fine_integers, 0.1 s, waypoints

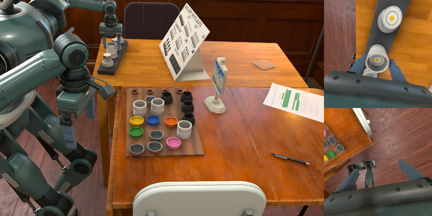R 400 -331 319, 1 0 -100, 0 -100 0, 110. L 155 601 90, 0 1 -100, 98 18 0, 61. Base. Camera 693 -911 838, -13 80 -58, 98 20 5
39952,-33055,31909,-31413,3,-160,11000,15518,60124,8968,-20117,-24024,-113,6095,0,0,0

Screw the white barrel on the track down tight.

39933,-32960,31930,-31413,7,0,11000,15543,60167,8913,-13479,-28336,-174,6095,-39,4,4
